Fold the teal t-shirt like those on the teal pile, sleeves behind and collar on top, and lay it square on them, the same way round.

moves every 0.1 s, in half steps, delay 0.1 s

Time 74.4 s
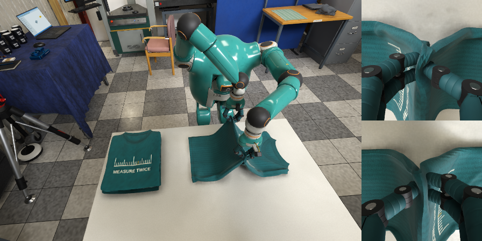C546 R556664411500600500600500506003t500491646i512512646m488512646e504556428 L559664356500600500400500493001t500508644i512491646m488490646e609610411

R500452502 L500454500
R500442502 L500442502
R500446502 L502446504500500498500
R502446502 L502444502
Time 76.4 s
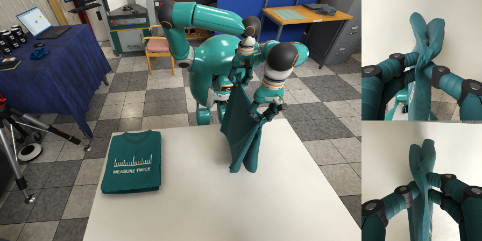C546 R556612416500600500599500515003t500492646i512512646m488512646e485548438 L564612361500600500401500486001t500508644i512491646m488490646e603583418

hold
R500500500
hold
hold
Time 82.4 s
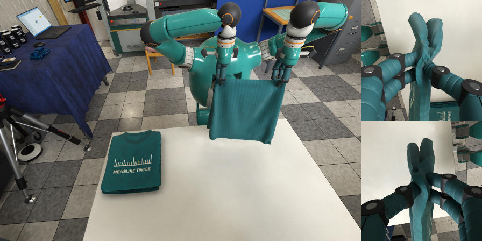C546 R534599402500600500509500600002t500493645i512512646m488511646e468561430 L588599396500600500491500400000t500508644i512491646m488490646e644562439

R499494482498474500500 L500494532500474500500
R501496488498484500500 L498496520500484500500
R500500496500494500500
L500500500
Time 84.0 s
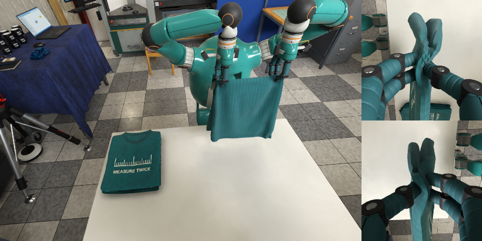C546 R533598398500600500493500600001t500493645i512512646m488511646e469563428 L588598402500600500506500400000t500508644i512491646m488490646e647560443

hold
hold
hold
hold
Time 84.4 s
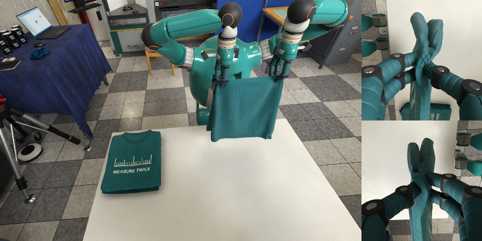C546 R533598398500600500493500600001t500493645i512512646m488511646e469563428 L588598402500600500506500400000t500508644i512491646m488490646e647560443

hold
hold
hold
R499494512 L499494512500498500500
R498488524 L498488524
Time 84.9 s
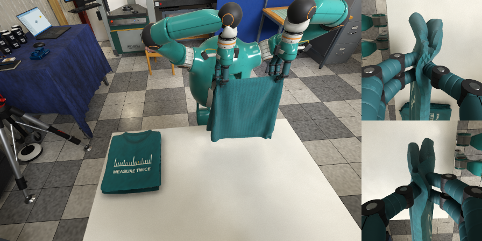C546 R533598399500600500493500600001t500493645i512512646m488511646e469563429 L588598402500600500506500400000t500508644i512491646m488490646e647559443

R498484530 L498484530
R498486532 L498486530e505486518
R497492536498500500500 L499492534498500500500
R497496540 L497496540
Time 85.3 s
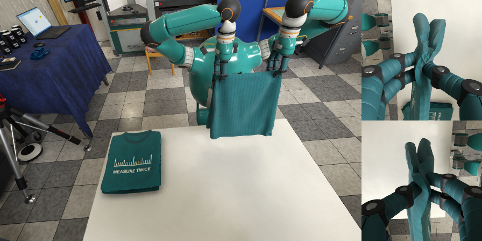C546 R533595405500600499494501600001t500493645i512512646m488511646e467561432 L588595408500600499507499400000t500508644i512491646m488490646e649557447

R497498542496500500500 L497496544496500500500
R497496544 L497496544496500500500
R497496544496500500500 L497496544496500500500
R497496542496500500500 L499496542496500500500
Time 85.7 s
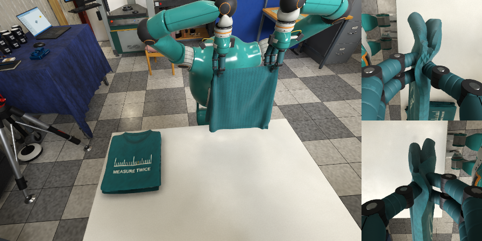C546 R532595415500600497494503600001t500493645i512512646m488511646e463559435 L587595418500600496506496400000t500508644i512491646m488490646e652556451

R497496542496500500500e488488523 L497496542496500500500
R497496542496498500500 L497498542496500500500e511504509
R497498534496498500500 L497498534e510506503
R500498522498500500500 L498498522498500500500
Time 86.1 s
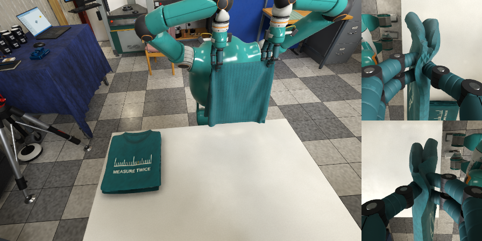C546 R532594423500600493493507600001t500493645i512512646m488511646e461558439 L587594426501600493506493400000t500508644i512491646m488490646e654556454

R499500516498500500500 L499500516498500500500
R499500514498500500500 L499500514
R499500510 L499498510
hold
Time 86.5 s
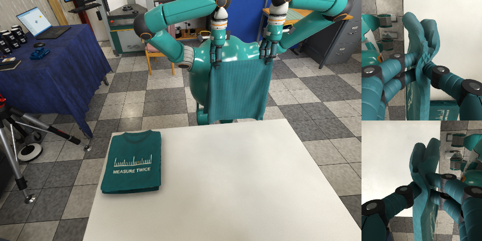C546 R532594427501600491493509599001t500493645i512512646m488511646e460557441 L586594430501600492506492401000t500508644i512491646m488490646e654555455

hold
hold
L500500500498500500500
hold
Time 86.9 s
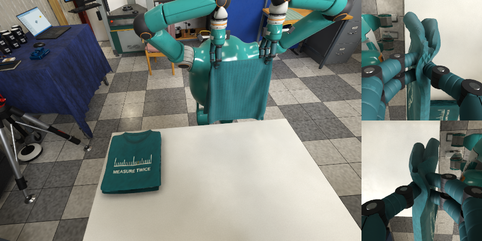C546 R532594427501600491493509599001t500493645i512512646m488511646e460557441 L586594430501600492506492401000t500508644i512491646m488490646e655555455

hold
hold
B500499500
B500497500
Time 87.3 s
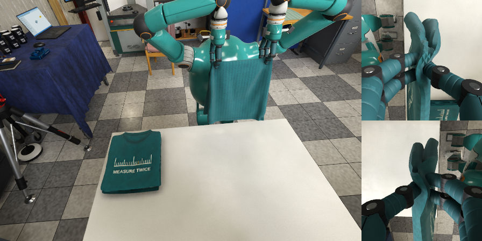C546 R532594427501600491493509599001t500493645i512512646m488511646e460557441 L586594431501600491506491401000t500508644i512491646m488490646e655555455

B500494500
B500492500
B500489500
B500487500
